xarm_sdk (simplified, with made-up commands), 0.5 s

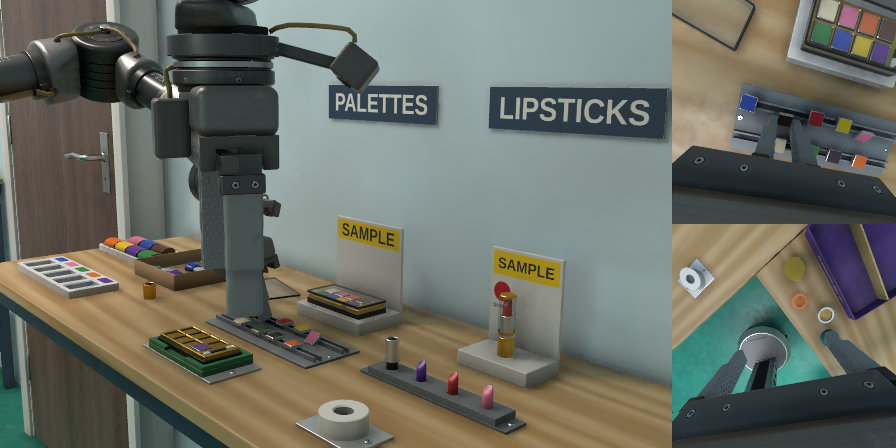R 480 -323 1083, 0 0 -100, 0 -100 0, 110. L 610 272 866, 25 10 -96, 42 -91 2, 19. Camera 409 -807 1207, 28 94 -19, 96 -29 0
right.set_servo_cartesian([479.7, -323.3, 1082.9, 180.0, 0.0, 0.0])
right.set_gripper_position(850)
left.set_servo_cartesian([610.1, 272.4, 866.2, 179.0, -15.7, 25.3])
left.set_gripper_position(147)

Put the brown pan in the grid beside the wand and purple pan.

right.set_servo_cartesian([479.5, -323.6, 1082.9, 180.0, 0.0, -0.1])
left.set_servo_cartesian([582.8, 227.5, 899.9, 179.6, -4.0, 24.6])
left.set_gripper_position(119)
